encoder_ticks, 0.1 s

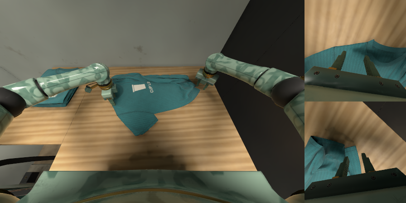R joints 82 36 -89 62 97 -84 -89, 621 -328 65, 15 -10 -98, -61 -79 -1, 38. L joints 76 42 -85 90 103 -96 -1, 512 237 61, 0 1 -100, 98 20 0, 55. Torso joints 319. Base. Head 0 55. Camera 146 0 564, 57 0 -82, 0 -100 0
2977,2462,1031,2749,3157,1088,1036,38,2914,2524,1076,3067,3219,951,2038,55,319,0,0,2048,2049,2673

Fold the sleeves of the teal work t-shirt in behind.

2975,2459,1031,2742,3156,1091,1031,38,2911,2523,1077,3065,3216,954,2036,55,319,0,0,2048,2049,2672
